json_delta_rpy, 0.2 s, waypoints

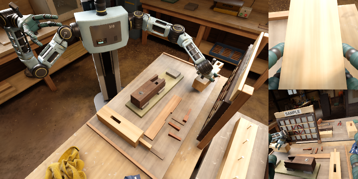R 327 -288 504, 72 69 -7, 67 -71 -22, 112, tips 19 -66 131, 19 66 131, -19 66 131, -19 -66 131. L 515 573 101, -25 64 -73, 93 37 0, 68, tips 19 42 131, 19 -42 131, -19 -42 131, -19 42 131. Base. Camera 1024 -178 807, -62 25 -75, 38 93 0

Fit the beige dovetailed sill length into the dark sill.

{"right": {"position": {"x": -0.1, "y": -0.1, "z": -0.1}}, "left": {"position": {"x": -0.7, "y": -0.9, "z": 5.5}, "rotation": {"roll": 0.1, "pitch": 0.1, "yaw": 0.0}, "grip": 0.48, "thumb": {"thumb_x": 0.0, "thumb_y": -30.3, "thumb_z": -5.9}, "index": {"index_x": 0.0, "index_y": 44.7, "index_z": -13.0}, "middle": {"middle_x": 0.0, "middle_y": 45.3, "middle_z": -13.1}, "ring": {"ring_x": 0.0, "ring_y": -44.7, "ring_z": -13.0}}}
